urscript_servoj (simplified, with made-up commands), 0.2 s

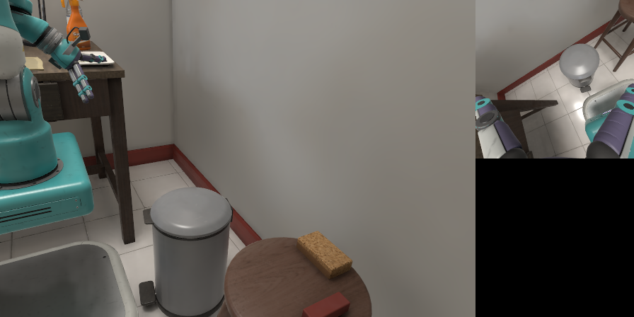R joints -81 -5 144 -78 66 -135, 256 187 738, 72 -7 -69, -37 -87 -31, 106, tips 0 -93 100, 10 92 102, -10 92 102. Torso joints 259. Camera 127 -702 956, 48 76 -44, 86 -50 7
servoj([-1.4112, -0.0901, 2.5131, -1.3631, 1.1562, -2.3531])
rq_move(0)
set_thumb([0.000, -0.093, 0.100])
set_index([0.010, 0.092, 0.102])
set_middle([-0.010, 0.092, 0.102])
set_torso([0.259])

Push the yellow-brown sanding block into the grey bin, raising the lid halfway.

servoj([-1.2832, -0.0642, 2.4813, -1.2646, 1.1273, -2.3807])
set_thumb([0.000, -0.092, 0.102])
set_index([0.010, 0.091, 0.103])
set_middle([-0.010, 0.091, 0.103])
